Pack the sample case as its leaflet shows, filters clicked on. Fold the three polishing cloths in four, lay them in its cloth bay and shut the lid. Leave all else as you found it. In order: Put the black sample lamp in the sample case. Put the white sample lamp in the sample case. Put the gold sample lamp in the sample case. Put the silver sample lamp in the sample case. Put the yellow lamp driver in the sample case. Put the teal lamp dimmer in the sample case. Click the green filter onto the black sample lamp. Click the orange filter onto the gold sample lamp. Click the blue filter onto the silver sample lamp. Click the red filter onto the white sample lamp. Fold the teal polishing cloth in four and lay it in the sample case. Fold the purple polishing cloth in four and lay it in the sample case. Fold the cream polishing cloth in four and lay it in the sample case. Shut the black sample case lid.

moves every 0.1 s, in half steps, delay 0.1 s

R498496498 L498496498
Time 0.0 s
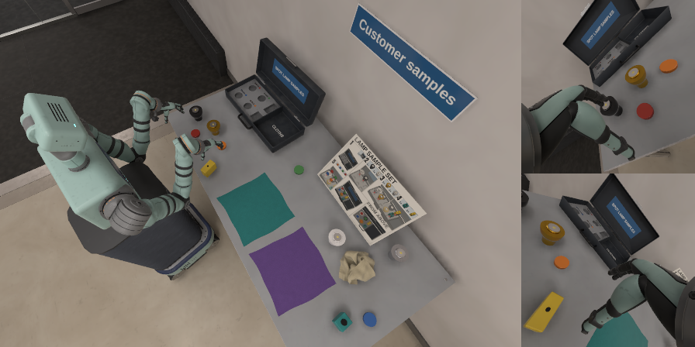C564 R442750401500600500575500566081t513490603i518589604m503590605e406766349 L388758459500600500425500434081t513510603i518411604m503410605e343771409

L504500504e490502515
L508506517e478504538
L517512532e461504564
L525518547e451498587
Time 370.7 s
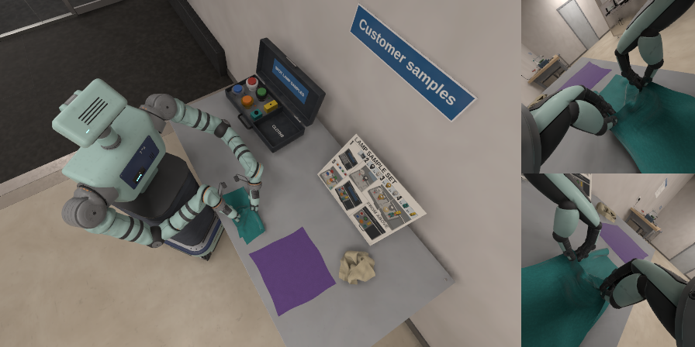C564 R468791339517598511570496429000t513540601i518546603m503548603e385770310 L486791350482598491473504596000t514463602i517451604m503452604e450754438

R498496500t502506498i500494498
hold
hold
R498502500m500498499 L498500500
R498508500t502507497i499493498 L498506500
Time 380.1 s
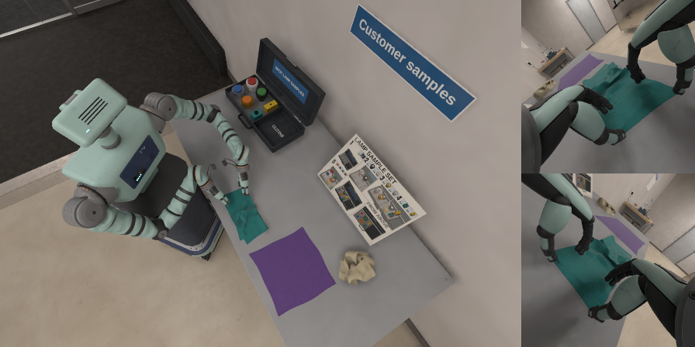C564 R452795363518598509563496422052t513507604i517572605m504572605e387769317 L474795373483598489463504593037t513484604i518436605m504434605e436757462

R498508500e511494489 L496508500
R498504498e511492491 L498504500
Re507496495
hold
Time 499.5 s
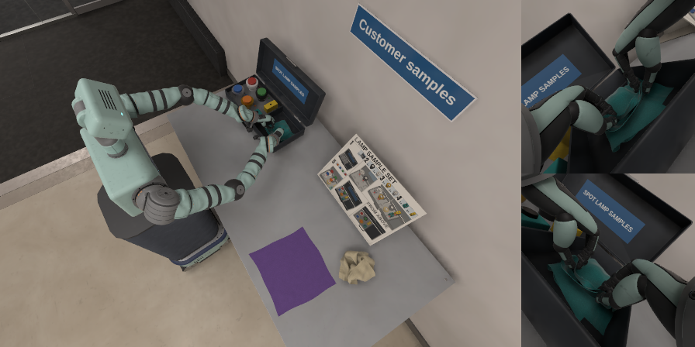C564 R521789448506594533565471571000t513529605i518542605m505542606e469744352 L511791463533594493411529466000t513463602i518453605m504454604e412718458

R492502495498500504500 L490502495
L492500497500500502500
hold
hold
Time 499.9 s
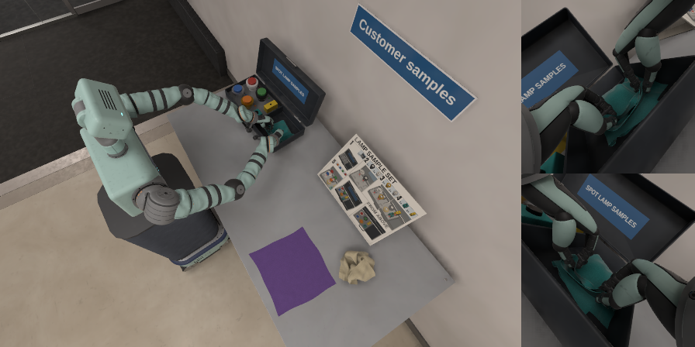C564 R521790447504595532565473571000t513529605i518542605m505542606e469744352 L510792463531595492410527466000t513463602i518453605m504454604e413717457

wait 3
R498496498
hold
hold
R496498498 L494498497498500502500
R494502497498500504500 L492500497496500504500
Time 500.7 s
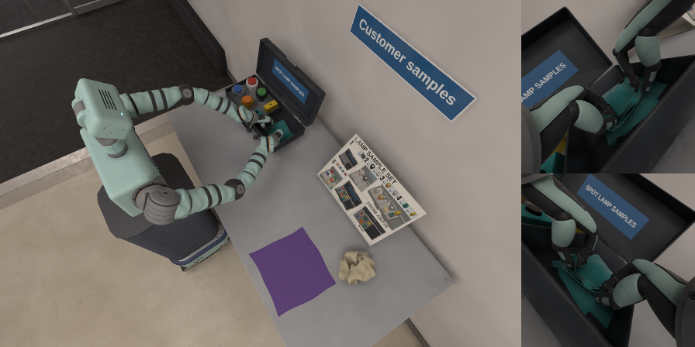C564 R521790447504595532565473571000t513529605i518542605m505542606e469744352 L510792463530595492410526466000t513463602i518453605m504454604e413717457

R494508495495500508500 L492504495495500506500
R494508495495502508500 L492502497495498508500
R494504497495500506500t501516494i498492496m499495497 L494498497495498506500t502491497m500502499
R494498497498500504500t500509498i499499499m499500499 L494496497498500504500i500509497
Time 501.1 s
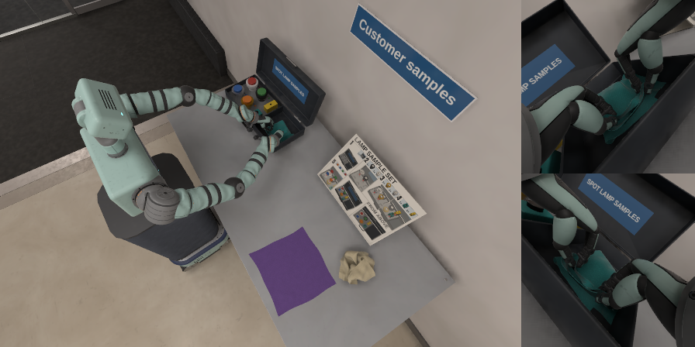C564 R520793447499596528567479572001t513529605i518542605m504542606e469743354 L510793462526596488409521464000t513463602i518453605m504454604e416715452

Rt500501499i500507500m499507499 L494494499500500502500t501495498i500507498m500501499
R496496498t500499499i500507499m500507499 Lt500503500i500502499m500499500
Ri500507499m500507499 Lt500508502i499498500m500497501
Ri500504500m500503500 L492496497t500508502
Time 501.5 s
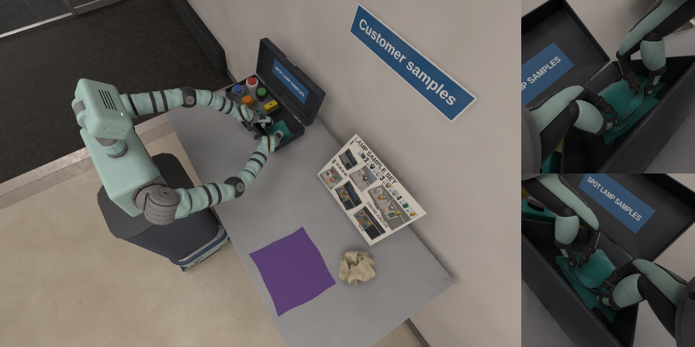C564 R520793447499596528567480571007t513530604i518549605m504549605e469743354 L510793462525596488409520464000t513466603i518453605m504453604e417714450

Ri500501500 Lt500507502i500497501
Rt500497501i500502501m500502501 Lt500505500i500497500m500497500
Rt500498500 Lt500503500i500497500
hold
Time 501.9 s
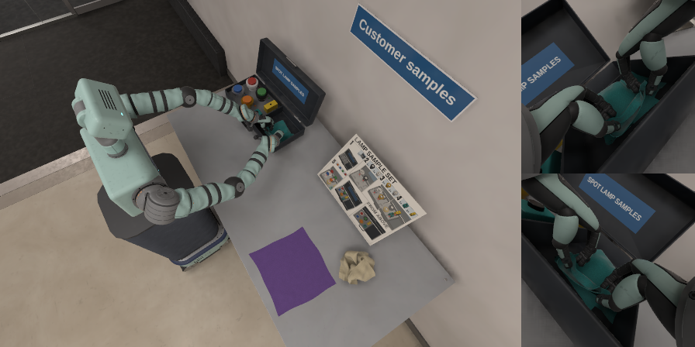C564 R520793447499596528567480571012t513527605i518552605m504552605e469743354 L510793462525596488409520464011t513473604i518449605m504449605e417714450

hold
Rt500497500i500502500m500502500 Lt500503500i500497500m500497500
hold
Ri500502500
hold
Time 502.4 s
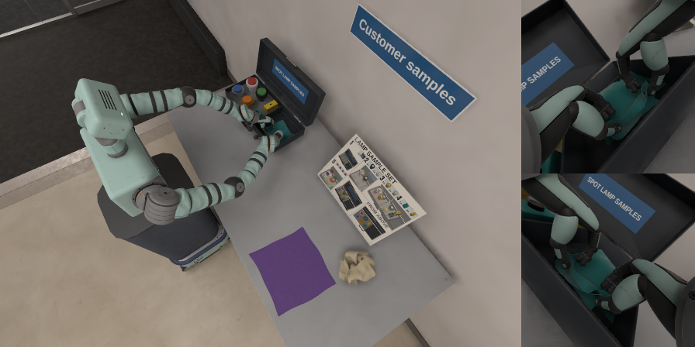C564 R520793447499596528567480571017t513524604i518554606m504554606e469743354 L510793462525596488409520464017t512476604i518446605m504446605e417714450

Rt500498500i500502500m500502500 Lt500503500i500497500m500497500
Rt500497500i500503500m500503500
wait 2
Rt500499500i500501500m500501500 Li500499500m500499500
R496494498498500504500 L492494495498500502500
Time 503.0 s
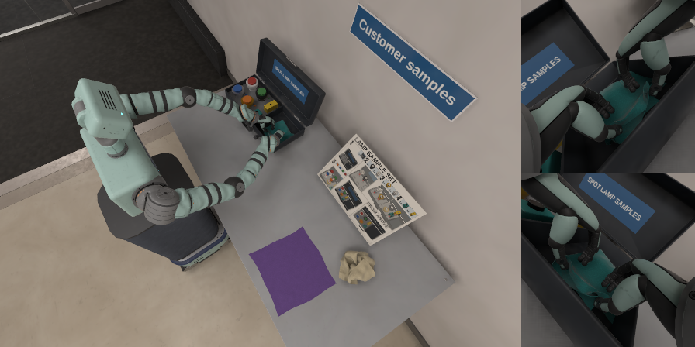C564 R520793447499596528567480571023t513522604i518557606m504557606e469743354 L510793462525596488409520464023t512478604i518443605m504443605e417714450

R494490495495500506500 L490490495495500506500
R491486493493500507500 L486486495495500508500
R487484491493500507500 L485484492495500510500
R487482493495500506500e511492495 L485482494495500508500e502480504
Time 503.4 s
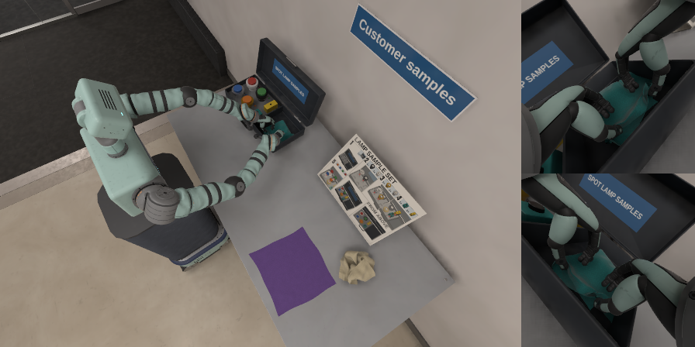C564 R519791446494597525568486572023t512521604i518557606m504557606e471743353 L508792461522596485408515464023t512478604i518442605m504443605e419708449

R491486493498500504500e504480498 L487484493497500506500e498486500
R492476495500500502500 L486480497
R487488493 L485492492
R490482495500500502500 L490480495498500502500
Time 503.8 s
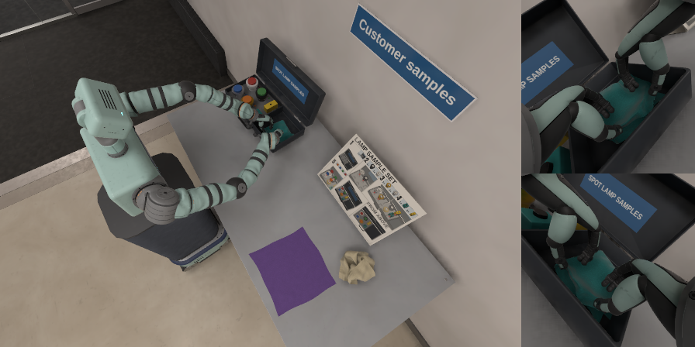C564 R517788445492597523568489572023t512521604i518557606m504557606e472741351 L506789460519597483408511463024t512478604i518442605m504442605e419704450

R494482495 L492482497
R496482496 L494484499
R494484497 L496484498
R494488497 L494488497
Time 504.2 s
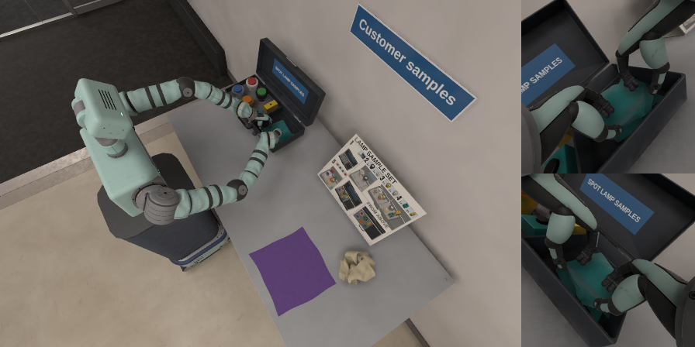C564 R516785444491597523568489572023t512521604i518557606m504557606e472741350 L505786460518597482408510463024t512478604i518442605m504442605e419700451

R494490497 L494490497
hold
R498496500
hold
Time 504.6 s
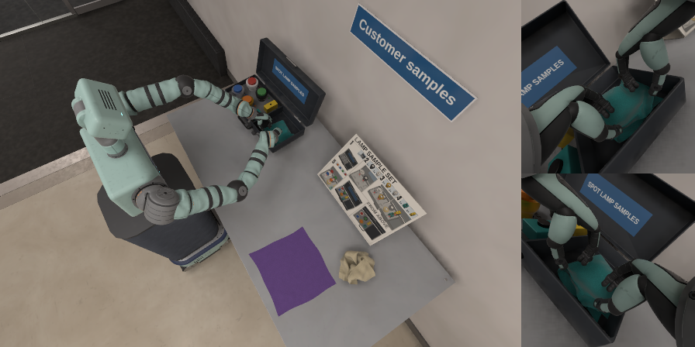C564 R516784444491597523568489572023t512521604i518557606m504557606e473741350 L505784459518597482408510463024t512478604i518442605m504442605e418699451

hold
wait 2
L498496500
hold
hold
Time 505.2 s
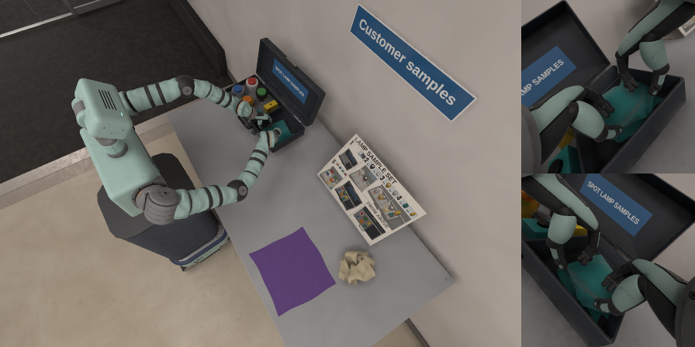C564 R516784444491597523568489572023t512521604i518557606m504557606e473741350 L505785459518597482408510463024t512478604i518442605m504442605e419699451

R496484496 L494484499
R493470491 L488470501
R490456483500500498500 L480456500502500498500
R486444478502500496500t500499500i500501500m500501500 L474444499504500496500t500501500m500499500
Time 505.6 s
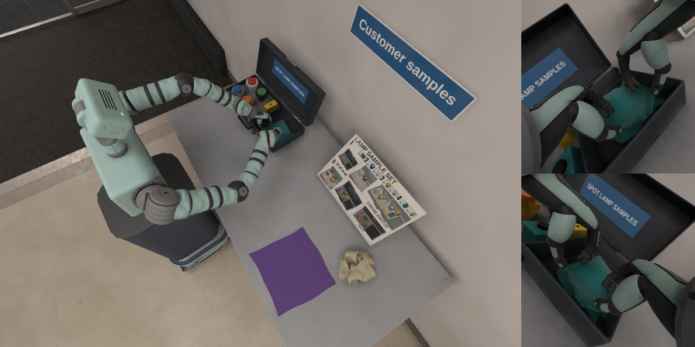C564 R515780443491597523568489572023t512521604i518557606m504557606e474741347 L504781460518597483408511463024t512478604i518442605m504442605e417692453

R485442472503500494500 L468442499505500494500e474446533
R481446468503498494500t500498500i500502500m500502500 L462446496505500494500t500503500i500498500m500498500e465454545
R478452465503498494500t500498500m500502500 L458450496505500494500e463462544
R476456461503500492500t500498500i500502500m500502500 L452456495507500495500t500503500i500497500m500498500e461464542
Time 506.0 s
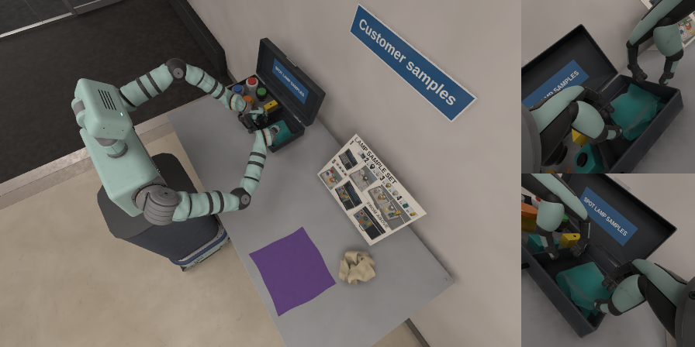C564 R512769437495597525567485572026t512520604i518559606m503559606e476742337 L497769459522597487408516464026t512480604i518441605m504441605e410680462

R475456455503502490500t500497500i500503500m500503500e504502478 L448458493507500495500t501503500i500497500m500497500e455472544
R471462449503500490500i500502500e505514450 L443464490507500495500e453478543
R468464444503500490500t500496501i500503500m500503500e506512444 L439464490507500495500t500503500i500497500m500497500e454476537
R466470442503500492500t500498501 L435470487507500495500
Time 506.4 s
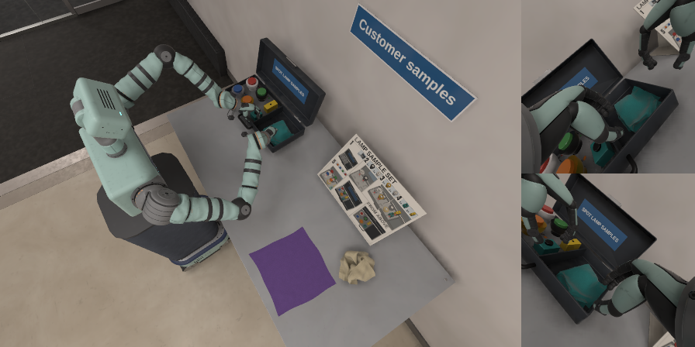C564 R507760426503596527566478571031t512518604i518562606m503562606e477745326 L486761458527596492409522464032t513483604i518438605m504438605e399674471

R467474446503500492500t500496500i500503500m500503500 L439474488507500495500t500503500i500497500m500497500
R469482452503500494500t501499500i500501500m500501500 L443482490506500497500e458504534
R478488465500500496500t501498500i500502500m500502500 L459488492504500496500t500502500i500498500m500498500e469506525
R486492478 L472494495e485500510
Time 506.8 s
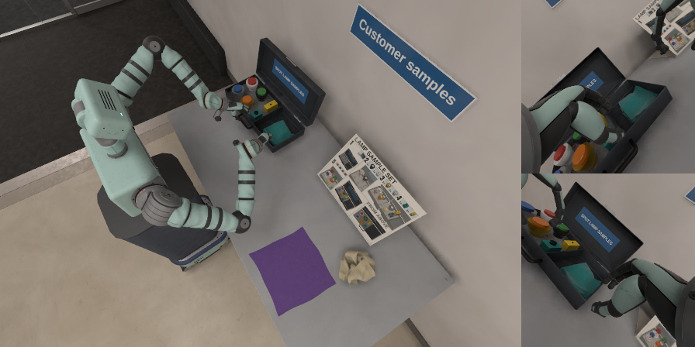C564 R501755415508595530565472571037t512514605i518564606m503564606e476747316 L474756455531595497410528466038t513486604i518435605m504435605e390673478

R493496489500500498500t500499500 L486498499t500501500e493502505
R498496496
hold
hold
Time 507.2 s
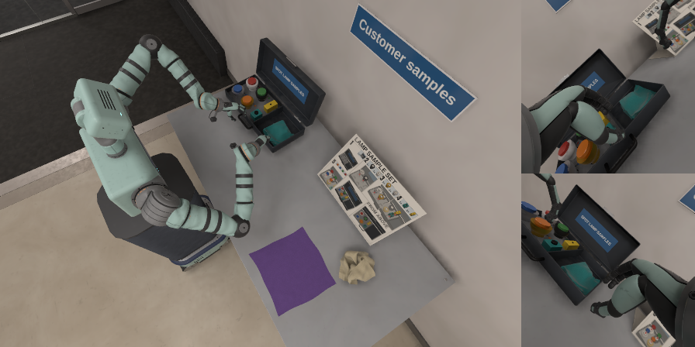C564 R500755414509595530565471571039t513513605i518565606m503565606e475747314 L471756455531595498410528466039t513487604i518434605m504435605e389673479

hold
hold
L498498500
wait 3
B500499496
B501496486
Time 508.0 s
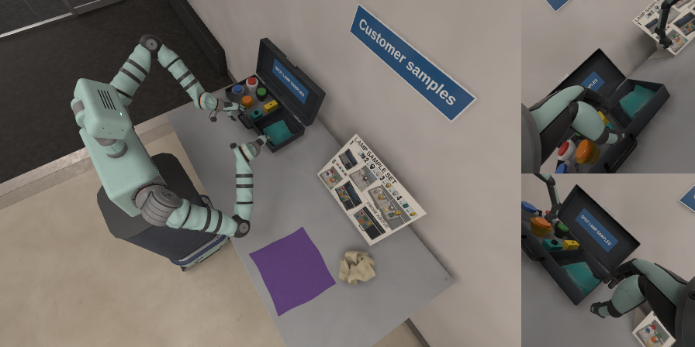C564 R500755413510595530565472570039t513513605i518565606m503565606e475747314 L472756455531595497410528466040t513487604i518434605m504435605e389673478

B502491471
L502498496 B502486457
B502482445
B502479436
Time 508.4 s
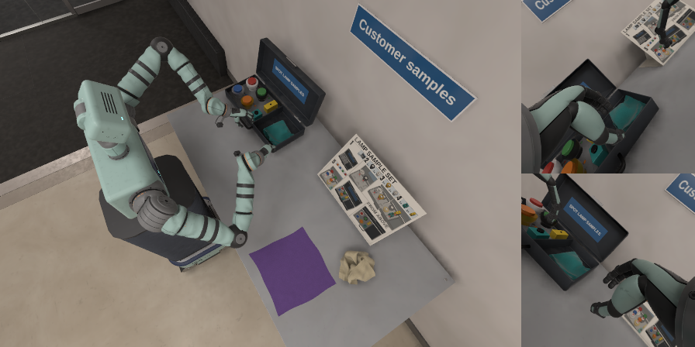C564 R509755393513595528573472562039t513513605i518565606m503565606e472747297 L486756438530595493407528477040t513487604i518434605m504435605e407673471

B502478431
B502478430
B502478432
L496496502 B502480437
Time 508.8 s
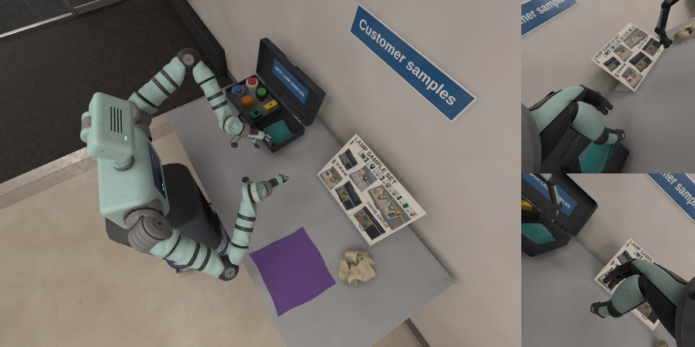C564 R518755355519595525585472545039t513513605i518565606m503565606e462747270 L505756404528595487404528497040t513487604i518434605m504435605e435673454

B502483446
B502486458
B501491472
B500496486
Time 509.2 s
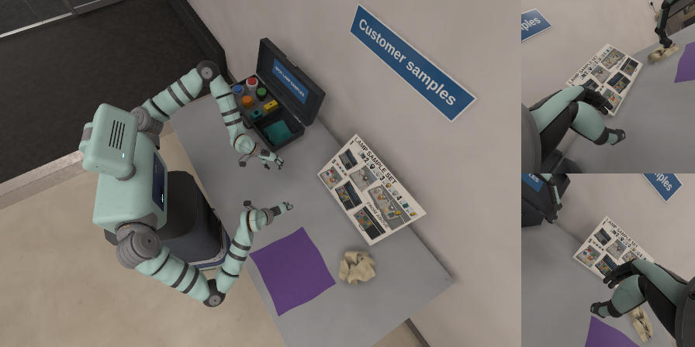C564 R520755330522595523590472533039t513513605i518565606m503565606e453747254 L514756380526595484405528510040t513487604i518434605m504435605e450673440

hold
hold
hold
hold
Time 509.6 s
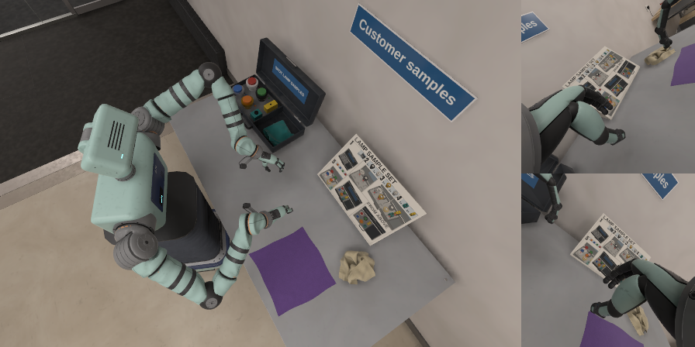C564 R519755331522595522590472533039t513513605i518565606m503565606e452747253 L513756381526595483405528511040t513487604i518434605m504435605e451673439

hold
hold
hold
hold
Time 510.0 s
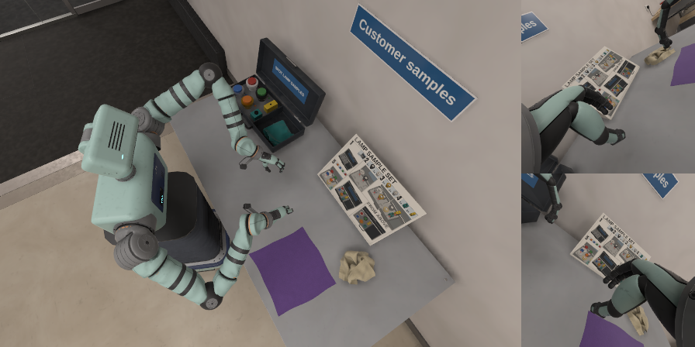C564 R519755330522595522590472533039t513513605i518565606m503565606e452747253 L514756380526595484405528511040t513487604i518434605m504435605e451673439

L494498517500498500500t500501500m500499500
L492498535500494502500t500502500i500498500m500498500
L490498555500490504500
L488498573502488504500t500502500i500498500m500498500
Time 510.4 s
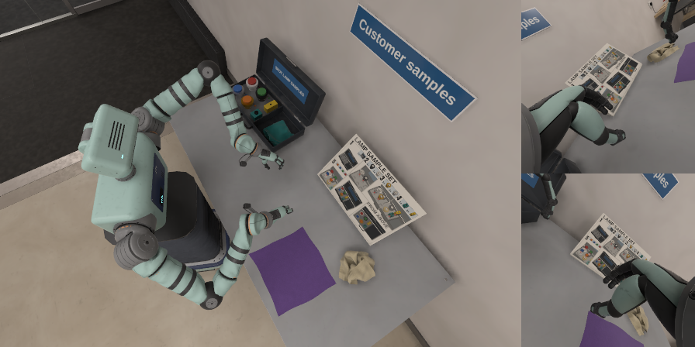C564 R519755330522595522590472533039t513513605i518565606m503565606e452747253 L513756387525595485404527507042t512488604i518433605m504433605e448672444

L489500583501486506500t500502500
L491502588501484506500t500503500i500498500m500498500
L491502586501484506500
L493502584501484506500i500498500m500498500e466508539
